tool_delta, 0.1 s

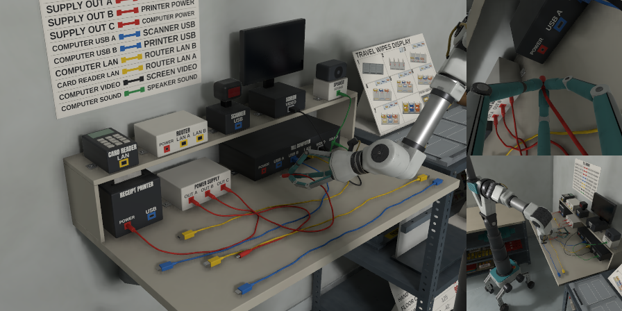R 161 710 1388, -71 44 55, 35 90 -27, 3, tips 0 -9 200, 6 3 200, -6 3 200. Base. Camera 1621, 0 42 91, 100 1 0

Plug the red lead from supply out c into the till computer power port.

R504500509507506502497t500506498i492495497m508495496 B500500500
